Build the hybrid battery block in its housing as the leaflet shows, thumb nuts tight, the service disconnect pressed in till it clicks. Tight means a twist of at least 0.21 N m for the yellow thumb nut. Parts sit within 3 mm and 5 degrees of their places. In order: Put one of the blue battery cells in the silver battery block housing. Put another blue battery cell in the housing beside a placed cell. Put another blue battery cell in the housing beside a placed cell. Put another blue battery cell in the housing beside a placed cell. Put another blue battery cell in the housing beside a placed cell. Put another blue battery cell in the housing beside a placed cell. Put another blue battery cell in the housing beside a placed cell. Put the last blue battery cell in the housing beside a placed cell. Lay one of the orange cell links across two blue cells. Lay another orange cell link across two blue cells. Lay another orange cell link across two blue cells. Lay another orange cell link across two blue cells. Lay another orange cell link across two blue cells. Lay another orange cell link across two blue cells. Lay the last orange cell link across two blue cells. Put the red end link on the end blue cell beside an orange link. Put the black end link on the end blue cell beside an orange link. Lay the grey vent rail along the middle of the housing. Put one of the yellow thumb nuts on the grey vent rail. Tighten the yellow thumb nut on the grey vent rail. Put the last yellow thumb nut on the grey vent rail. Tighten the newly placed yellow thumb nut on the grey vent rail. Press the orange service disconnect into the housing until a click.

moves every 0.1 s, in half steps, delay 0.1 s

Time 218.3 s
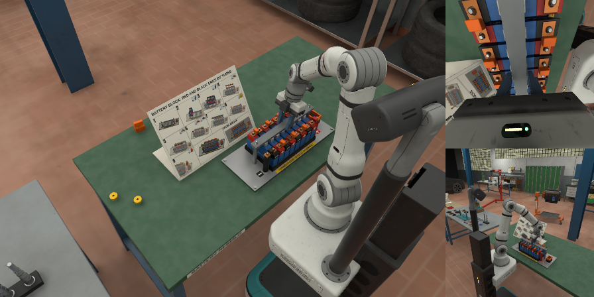C550 R561750490485598486565499424038e587635427

hold
hold
R502486500
R500466500
R493438497502496500500
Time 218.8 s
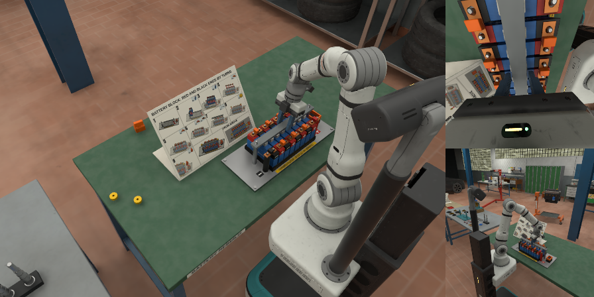C550 R561749490485598486565499424038e588635427

R482420491502492500500
R453428479504480501500
R425452464507470503508
R396486451509458502500
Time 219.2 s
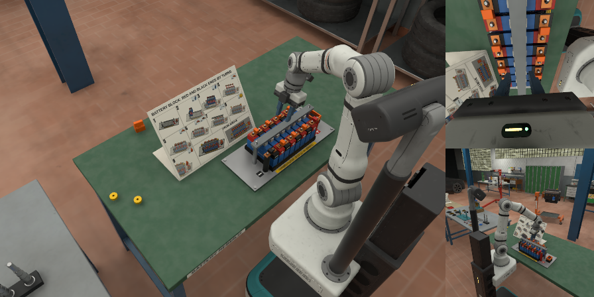C550 R557736488486598487569501428038e589634418

R380510442509450502500
R371528438509444502500
R367534437509442504500
R367536435509442504500
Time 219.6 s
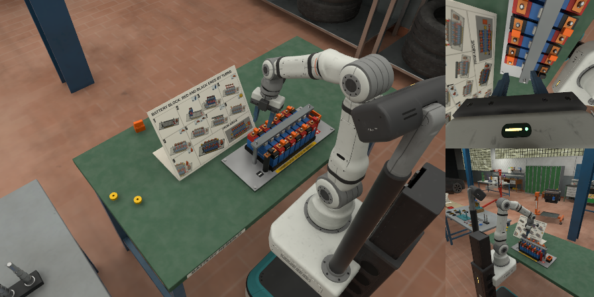C550 R534736477489599489589505454046e586634416

R367536435509444504500
R365538435509444502500
R365538437509442502500
R365538435509442502500
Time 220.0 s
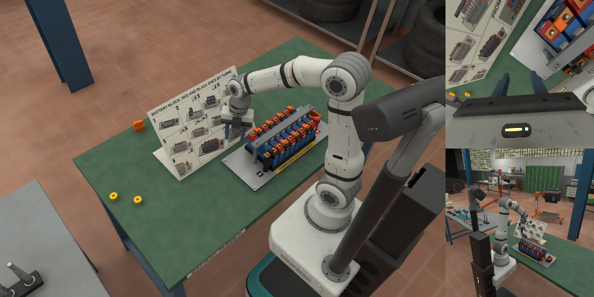C550 R508743465492599492599508493046e574636420

R365536437507442503500
R365536435507442503500
R365540435506442501500
R365540435506444501500
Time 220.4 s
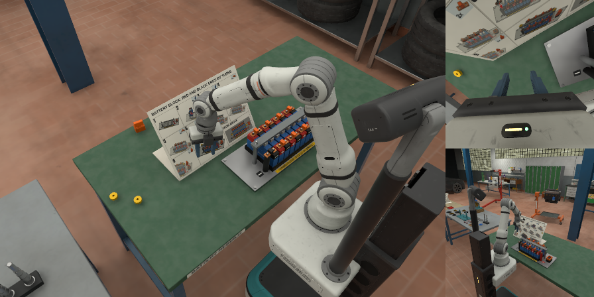C550 R481750452494600494594507533046e555642422

R365540437506444501500
R365540437506442501500
R367542437504442499500
R369544436504444499500
